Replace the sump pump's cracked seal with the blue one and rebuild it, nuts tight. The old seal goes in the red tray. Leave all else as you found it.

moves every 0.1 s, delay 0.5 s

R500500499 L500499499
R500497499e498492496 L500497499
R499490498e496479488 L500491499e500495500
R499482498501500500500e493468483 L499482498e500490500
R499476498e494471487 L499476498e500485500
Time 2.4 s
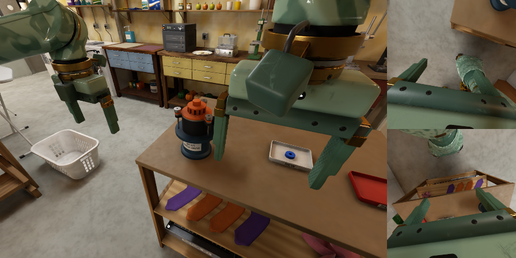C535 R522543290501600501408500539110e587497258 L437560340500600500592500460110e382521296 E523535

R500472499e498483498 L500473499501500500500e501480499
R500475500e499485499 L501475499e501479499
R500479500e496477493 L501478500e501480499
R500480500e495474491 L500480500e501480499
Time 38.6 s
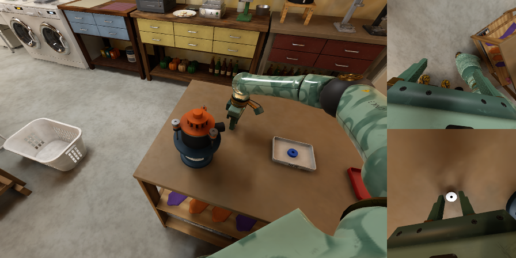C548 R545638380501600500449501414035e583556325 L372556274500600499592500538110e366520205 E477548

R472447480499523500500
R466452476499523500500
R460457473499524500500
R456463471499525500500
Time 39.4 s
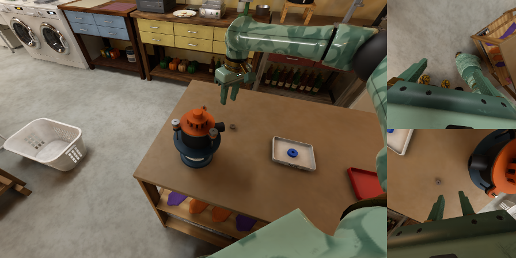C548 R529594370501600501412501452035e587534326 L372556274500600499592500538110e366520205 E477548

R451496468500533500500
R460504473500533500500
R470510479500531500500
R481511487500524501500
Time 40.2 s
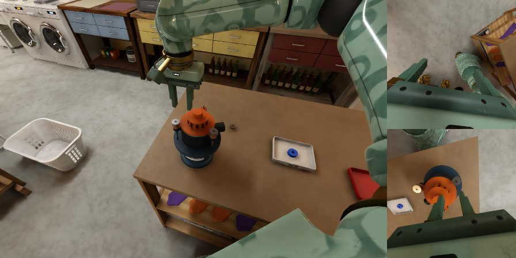C548 R490581344502600501406502535035e561514329 L372556274500600499592500538110e367520205 E477548

hold
R500503500500501500500
R500507500500503500500
R500513500500505500500
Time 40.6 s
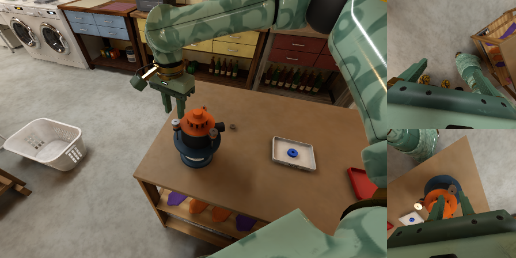C548 R486584342501600501416501554035e555513329 L372556274500600499592500538110e366520205 E477548

R500518501500505500500
R500519501500504500500
R500515500500503500500
R500510499
R501506499
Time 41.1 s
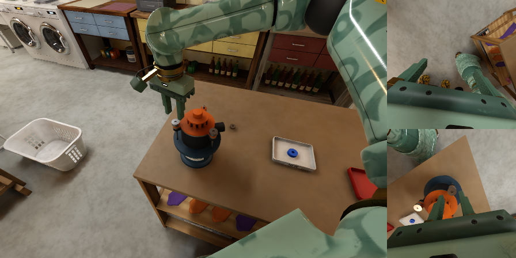C548 R486586342501600501417501556035e555514329 L372556274500600499592500538110e366520205 E477548

R501502500
hold
R500499500500500500466
hold
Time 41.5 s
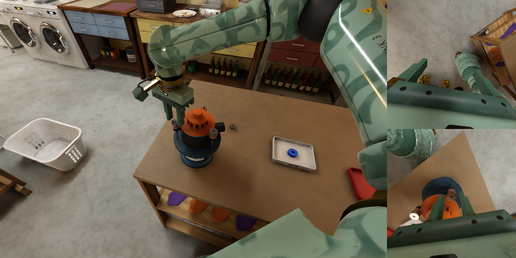C548 R485593342501600500420501561035e554517330 L372556274500600499592500538110e366520205 E477548

hold
hold
hold
hold
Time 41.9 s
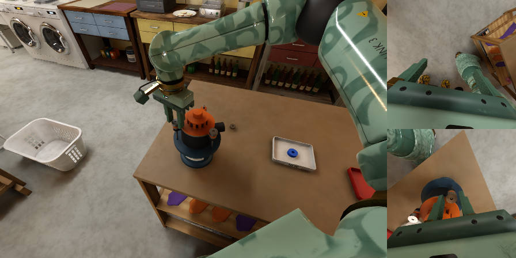C548 R486595342501600500421501561035e554518331 L372556274500600499592500538110e366520205 E477548

R500499499500481500500
R500499499500461500500
R500499499499448500500
R500499499499443500500
R501499500500440501500
R501499500500439501500
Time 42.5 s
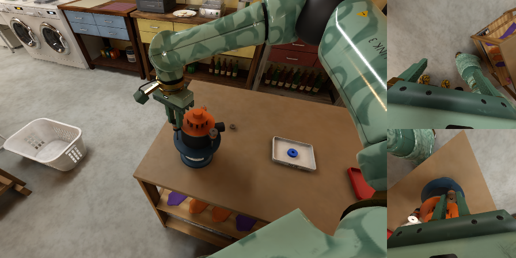C548 R486595342501600500419501559023e554518331 L372556274500600499592500538110e366520205 E477548

R501499500500439500500
R501499499500439500500
R501499499499439500500
R501499500499439500500
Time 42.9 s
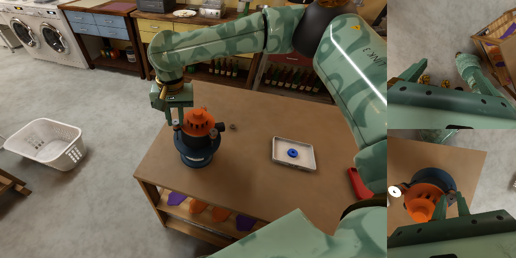C548 R485595342502600500401502485023e555524332 L372556274500600499592500538110e366520205 E477548

R501500500499440500500
R501500500499440501500
R501500500499439501500
R501500500500438500500
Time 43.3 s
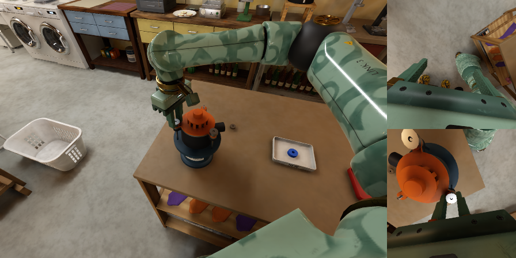C548 R486595342501600501450501413023e557531333 L372556274501600499592500538110e367520205 E477548

R501500500500439500500
R501500500500439500500
R501500500500439500500
R501500500500439500500
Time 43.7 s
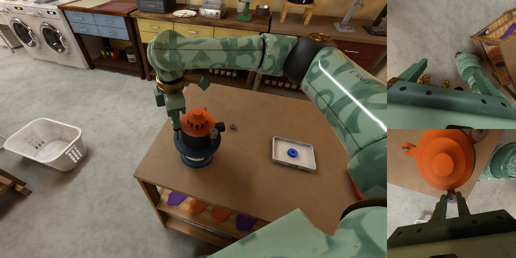C548 R485595342501600500536500407023e557538333 L372556274500600500592500538110e367520205 E477548

R501500500500439500500
R501500500500439501500
R501500500499439501500
R501500500499440500500e496519496
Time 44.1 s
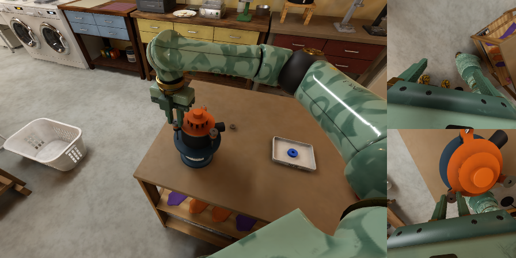C548 R485595342501600500592499460023e557545333 L372556274501600500592500538110e367520205 E477548

R501500500500445500500
R501500500500454501500
R501500500500472501500
hold
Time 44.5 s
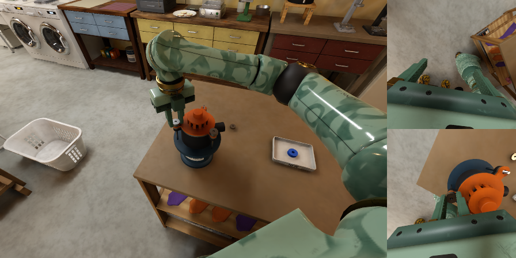C548 R485595342501600501583499556023e556552332 L372556274501600500592500538110e367520205 E477548

hold
hold
R501500500500500500511
hold
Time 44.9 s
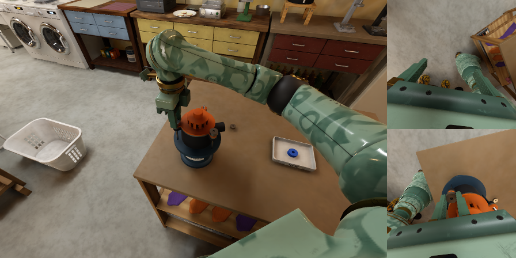C548 R485595342501600501524499597023e554558330 L372556274501600500592500538110e367520205 E477548

hold
hold
R500499499500511500500
R500499499500529500500
R500499500500544500500e503488503
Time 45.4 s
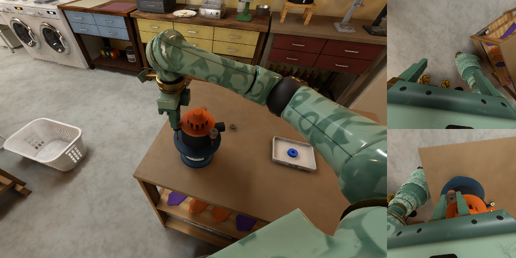C548 R486595342501600501519499598032e554559330 L372556274500600500592500538110e367520205 E477548

R500500499500554500500
R500500499500559500500
R500499499500561500500
R501499500500561500500e502484503
